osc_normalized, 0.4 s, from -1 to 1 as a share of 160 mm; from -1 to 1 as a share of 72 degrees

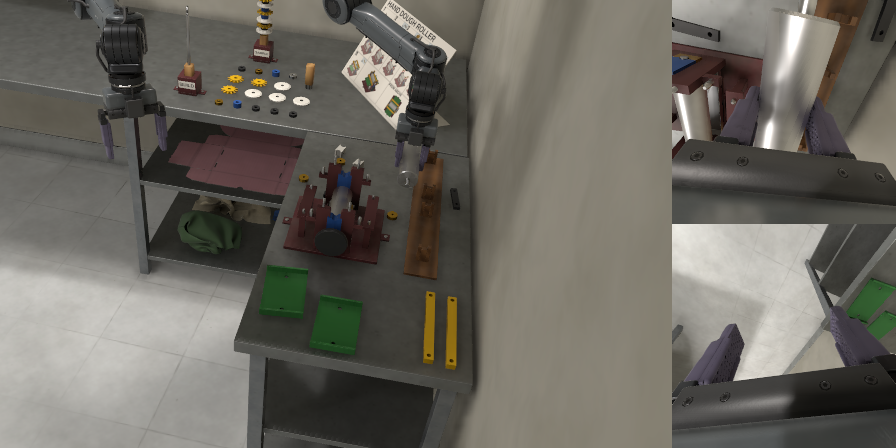R 283 -322 312, 17 -4 -98, 21 98 0, 94. L 457 308 169, -1 0 -100, 73 69 0, 49. Base. Camera 1395 -779 1084, -57 53 -62, 61 78 10

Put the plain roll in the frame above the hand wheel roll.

[0.000, 0.000, 0.000, 0.000, 0.000, 0.000, -1.00, -0.042, -0.563, 0.145, 0.000, 0.000, 0.000, 0.17, 0.000, 0.000, 0.000]
